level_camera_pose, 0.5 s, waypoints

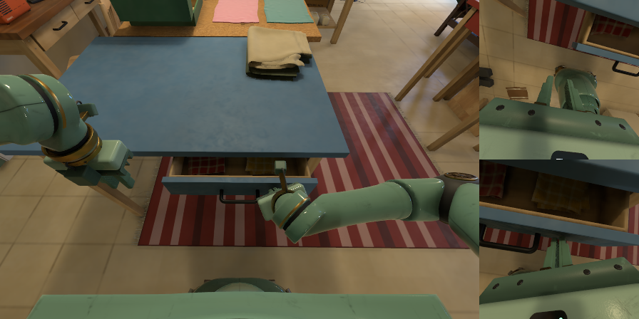R 100 508 213, -2 83 56, 92 -20 33, 3. L -258 369 178, 0 100 0, 100 0 0, 24. Base. Head 0 57. Camera 1230, 0 84 54, 100 0 0
R525627303498583556592480533003 L436592295500600500600500500024 B500500500 E500500

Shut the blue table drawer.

R525627316499567574598487514007
